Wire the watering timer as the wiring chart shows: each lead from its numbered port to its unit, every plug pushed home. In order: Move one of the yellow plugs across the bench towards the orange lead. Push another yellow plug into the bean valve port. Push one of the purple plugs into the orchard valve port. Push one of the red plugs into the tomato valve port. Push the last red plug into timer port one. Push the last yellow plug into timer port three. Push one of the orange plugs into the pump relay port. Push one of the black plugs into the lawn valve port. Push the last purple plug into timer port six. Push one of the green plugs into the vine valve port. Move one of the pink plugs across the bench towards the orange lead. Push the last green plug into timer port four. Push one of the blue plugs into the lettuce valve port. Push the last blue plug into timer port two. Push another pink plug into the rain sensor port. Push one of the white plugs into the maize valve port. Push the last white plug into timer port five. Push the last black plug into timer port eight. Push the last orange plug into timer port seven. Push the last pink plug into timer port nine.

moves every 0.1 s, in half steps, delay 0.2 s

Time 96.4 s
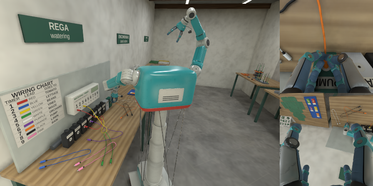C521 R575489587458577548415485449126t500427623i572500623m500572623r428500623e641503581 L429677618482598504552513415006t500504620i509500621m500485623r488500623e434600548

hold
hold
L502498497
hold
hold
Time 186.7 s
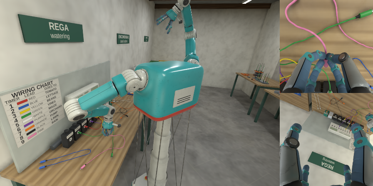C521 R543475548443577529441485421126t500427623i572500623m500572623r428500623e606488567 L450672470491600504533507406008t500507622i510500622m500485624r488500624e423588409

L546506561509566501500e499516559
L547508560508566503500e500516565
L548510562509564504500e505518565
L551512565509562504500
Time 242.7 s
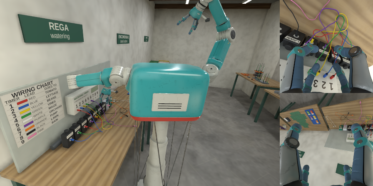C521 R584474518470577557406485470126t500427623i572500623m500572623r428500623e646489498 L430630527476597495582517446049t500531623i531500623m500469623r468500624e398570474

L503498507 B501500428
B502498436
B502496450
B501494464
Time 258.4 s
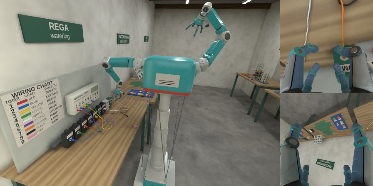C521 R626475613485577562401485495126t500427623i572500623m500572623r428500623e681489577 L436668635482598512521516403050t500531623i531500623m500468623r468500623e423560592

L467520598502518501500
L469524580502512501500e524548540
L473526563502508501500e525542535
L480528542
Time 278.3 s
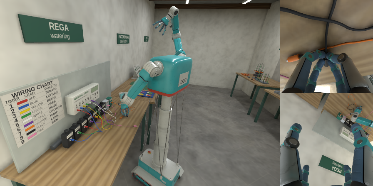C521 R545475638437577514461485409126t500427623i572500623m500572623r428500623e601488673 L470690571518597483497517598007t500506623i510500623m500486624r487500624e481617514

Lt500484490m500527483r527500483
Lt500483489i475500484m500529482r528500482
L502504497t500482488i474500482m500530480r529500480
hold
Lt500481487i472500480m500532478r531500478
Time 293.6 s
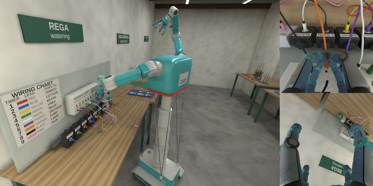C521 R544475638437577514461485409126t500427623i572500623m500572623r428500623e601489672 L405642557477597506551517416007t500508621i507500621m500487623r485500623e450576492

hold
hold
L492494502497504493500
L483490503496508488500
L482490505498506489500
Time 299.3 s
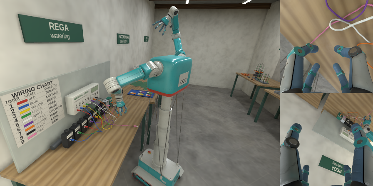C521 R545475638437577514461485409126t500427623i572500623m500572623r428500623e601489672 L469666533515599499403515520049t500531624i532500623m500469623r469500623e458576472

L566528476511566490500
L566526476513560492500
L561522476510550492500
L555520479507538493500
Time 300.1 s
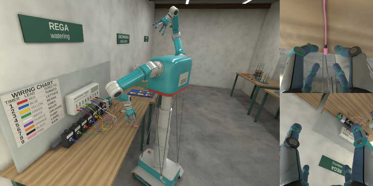C521 R545475638437577514461485409126t500427623i572500623m500572623r428500623e601489672 L492677525524597497439517578049t500531624i532500623m500469623r469500623e462583471

hold
hold
L500500500t500495499i496500500m500504500r504500500
L504516501500498500500t500494499i495500500
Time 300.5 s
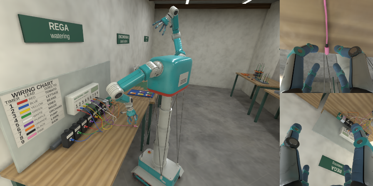C521 R544475638437577514461485409126t500427623i572500623m500572623r428500623e601489672 L493679524524597497440517578049t500531624i532500623m500469623r469500623e462584471

L507534500t500494500i495500500m500504500r505500500
L506540502500498500500t500496500i495500500m500504500r505500500
L504534501500498500500t500496500i495500500m500504500r504500500
L503524499t500495500i495500500m500504500r505500500
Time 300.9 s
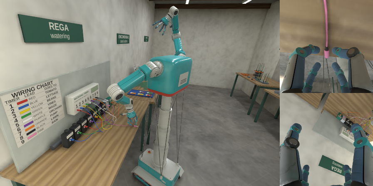C521 R545475638437577514461485409126t500427623i572500623m500572623r428500623e601489672 L494686524524597498439517577037t500524623i526500623m500474623r474500623e463588473

L503514499t500495500i495500500m500504500r505500500
L501506498t500495500i495500500m500504500r505500500
L500502500t500495500i495500500m500504500r505500500
L500504500t500496500i495500500m500505500r505500500
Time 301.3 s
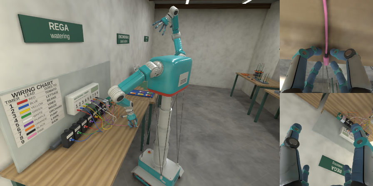C521 R545475638437577514461485409126t500427623i572500623m500572623r428500623e601489672 L494689524524597498438517577028t500519623i521500623m500478623r479500623e464591474

Lt500496500i496500500m500505500r505500500
L502504497t500496501i496500501m500505500r505500500
Lt500497501i496500501m500505500r505500500
Lt500497501i497500501m500505500r505500500
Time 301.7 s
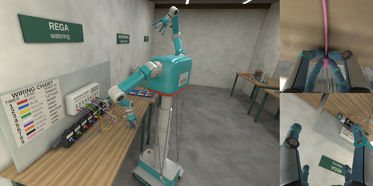C521 R545475638437577514461485409126t500427623i572500623m500572623r428500623e601489672 L494690525524597498438517577017t500513622i514500622m500483623r484500623e464591474

Lt500501501m500500499r501500500
Lt500491496i487500494m500514493r514500493
Lt500482489i475500483m500527483r527500482
Lt500477483i468500474m500534475r534500473
L504502498
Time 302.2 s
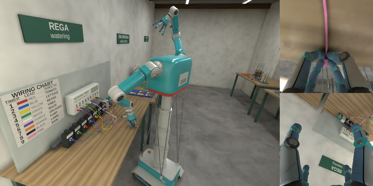C521 R545475638437577514461485409126t500427623i572500623m500572623r428500623e601489672 L494690524524597498438517577011t500509622i510500622m500485623r487500623e464591474

Lt500479485i470500476
Li473500478
Lt500481487
hold
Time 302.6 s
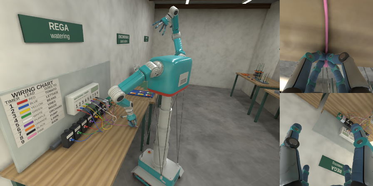C521 R545475638437577514461485409126t500427623i572500623m500572623r428500623e601489672 L494690524524597498438517577008t500507621i508500621m500485623r487500623e464591474

L503498499
L499482502
L488460507
L465442520500496500500t500486491i479500485m500527482r527500481
L446436534499490502500t500487492i480500487m500525484r525500483
L435438544494474506500
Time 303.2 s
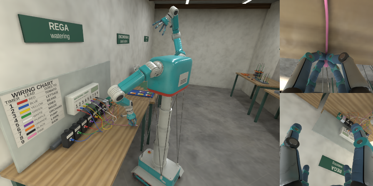C521 R545475638437577514461485409126t500427623i572500623m500572623r428500623e601489672 L492685525524597498438517577008t500506621i508500621m500485623r487500623e462586474

L432446546490456508500
L437452542489442510500
L444456538489434510500
L451458535491432511500
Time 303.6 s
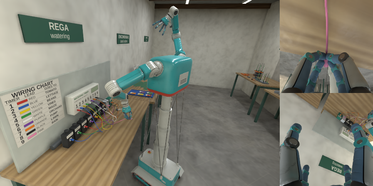C521 R544475638437577514461485409126t500427623i572500623m500572623r428500623e601489672 L478673535520598498421517559007t500506621i508500622m500485623r487500623e457581477

L455460533491430511500
L459462530492430512500
L460464529495428511500
L462464525495428511500
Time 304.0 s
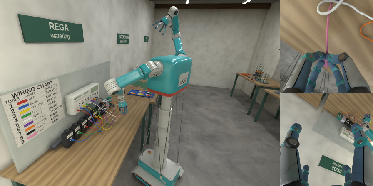C521 R545475638437577514461485409126t500427623i572500623m500572623r428500623e601489672 L467665542512599500401512510007t500506621i508500622m500485623r487500623e456579479

L465464525496428509500
L465464527498430511500t500487491i478500484m500527482r527500482
L465464527501430510500t500488492i480500486m500525484r526500483
L464464526502428508500
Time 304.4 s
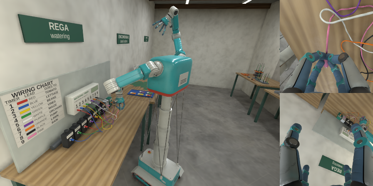C521 R545475638437577514461485409126t500427623i572500623m500572623r428500623e601489672 L458657548504600501409504458007t500506621i508500622m500485623r487500623e455579481

L465464525503428509500
L465464525503428509500
L464464526506428509500
L462464528508430510500
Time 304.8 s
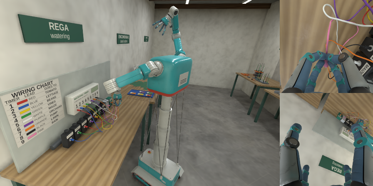C521 R544475638437577514461485409126t500427623i572500623m500572623r428500623e601489672 L449650554494600502448499414007t500506621i508500622m500485623r487500623e454580483

L462464528509430508500
L460464529510430507500
L459466530512430508500
L454468534513430509500
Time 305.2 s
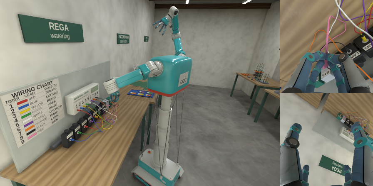C521 R544475638437577514461485409126t500427623i572500623m500572623r428500623e601489672 L441643560487599504492503400007t500506621i508500622m500485623r487500623e453581487

L447470537514432507500
L434480543513448506500
L420492548509464504500
L420508541505482503500
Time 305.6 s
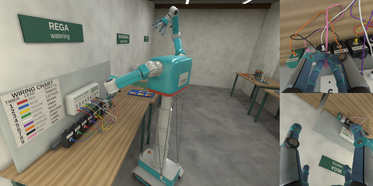C521 R545475638437577514461485409126t500427623i572500623m500572623r428500623e601489672 L430637567479598505541513410007t500506621i508500622m500485623r487500623e452583495

L429518532502494501500t500486490i477500483m500528481r528500480
L444522520t500484488i474500480m500531478r531500477
L459516511t500482486i472500476m500533474r533500473
L479508503
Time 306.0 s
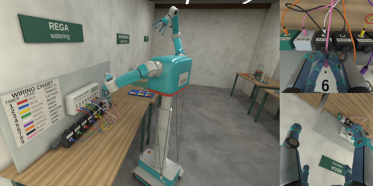C521 R544475639437577514461485409126t500427623i572500623m500572623r428500623e601489672 L412641576477597505551516416007t500506621i508500622m500485623r487500623e451584507

Lt500487491i478500484m500527482r527500481
Lt500488492i480500486m500525484r526500483
hold
hold
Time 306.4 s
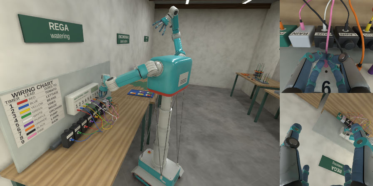C521 R544475638437577514461485409126t500427623i572500623m500572623r428500623e601489672 L409642577477597505551517415007t500506621i508500621m500485623r487500623e451584509

hold
L493490500498500496500
L486484503497502491500
L485486505
L488492504
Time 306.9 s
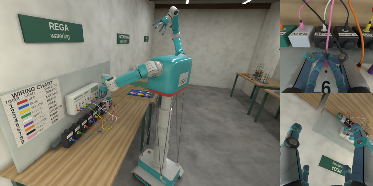C521 R544475638437577514461485409126t500427623i572500623m500572623r428500623e601489672 L407641577480598504551514415007t500506621i508500621m500485623r487500623e451583511

L489496502501500498500
L487496501
L486496503
L483496503t500486490i477500483m500528481r529500480
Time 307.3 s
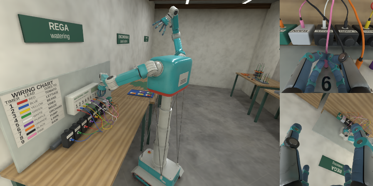C521 R545475638437577514461485409126t500427623i572500623m500572623r428500623e601489672 L405641577482598504551513415007t500506621i508500621m500486623r487500624e450582513

L482496505t500484488i474500480m500530478r531500477
L481496504t500482486i472500476m500533474r534500473
hold
hold
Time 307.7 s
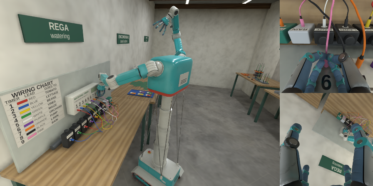C521 R545475638437577514461485409126t500427623i572500623m500572623r428500623e601489672 L403641578483598504551512415007t500506621i508500621m500486623r487500624e450582515

L494496501
L501496498
L504496498
L506496499
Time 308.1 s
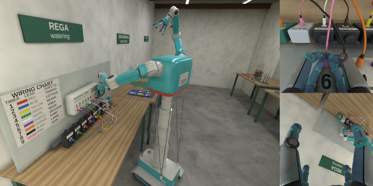C521 R545475638437577514461485409126t500427623i572500623m500572623r428500623e601489672 L403641578482598504551513415007t500506621i508500621m500486623r487500624e450582515

Lt500487491i478500484m500527482r527500481
hold
Lt500485489i476500481m500529479r530500478
Lt500483487i473500478m500532476r533500475
Lt500482487i473500477m500533475r533500474
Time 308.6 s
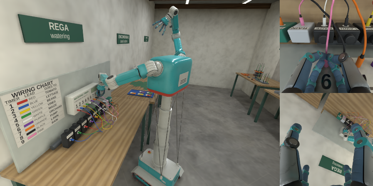C521 R544475638437577514461485409126t500427623i572500623m500572623r428500623e601489672 L403641578482598505551513415007t500506621i508500621m500486623r487500624e450582514

Lt500491493i482500486m500523484r523500483
Lt500510500i504500498m500502496r501500495
Lt500523502i521500501m500485499r484500499
Lt500523503i525500502m500482500r481500500
Lt500519503i521500503m500480502r482500502
Lt500508501i510500501m500483501r487500501
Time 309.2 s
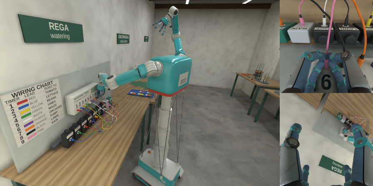C521 R544475638437577514461485409126t500427623i572500623m500572623r428500623e601489672 L404641578482598504551513415025t500520622i517500621m500482621r481500622e450582514

Lt500503500m500487500r491500500
hold
Lm500492500
L496488499i499500500r497500500
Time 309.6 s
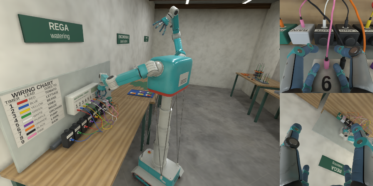C521 R545475638437577514461485409126t500427623i572500623m500572623r428500623e601489672 L405641578482598505550513415051t500532623i532500623m500467623r467500623e450582513

L509476497r498500500
L527462491m500496500r499500500
L552446486m500502500r503500500
L575436480m500506500r504500500
